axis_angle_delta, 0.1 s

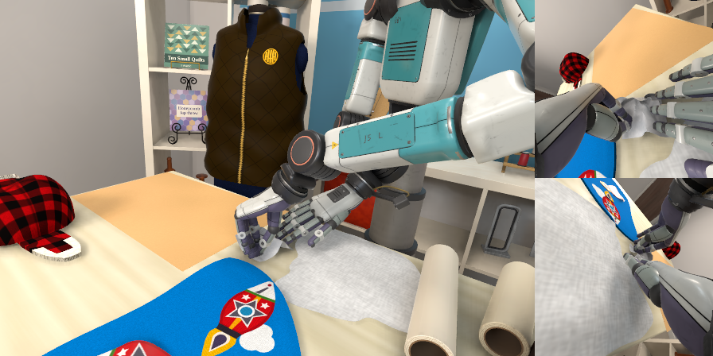R 258 153 769, 9 -16 -98, 97 22 5, 26, tips 55 104 75, 27 141 91, 5 150 97, -18 141 93, -39 120 81. L 403 206 795, -1 9 -100, -83 56 6, 0, tips 13 -45 122, 22 -51 120, 3 -48 123, -13 -48 120, -28 -50 106. Camera 481 741 1122, -15 -93 -32, -99 14 6

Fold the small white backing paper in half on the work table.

right position: 0.0 0.0 -0.1; rotation: 0.64 0.18 0.75 0.1; gripper: 2.6; thumb: 0.0 0.0 0.0; index: 0.0 0.0 0.0; middle: 0.0 0.0 0.1; ring: 0.0 0.1 0.0
left position: -0.3 0.2 -0.6; rotation: 0.15 0.94 0.30 0.5; thumb: 0.3 -1.8 -0.8; index: -0.1 0.8 -0.2; middle: 0.1 0.6 -0.3; ring: 0.0 0.0 0.0; little: 0.0 0.0 0.0
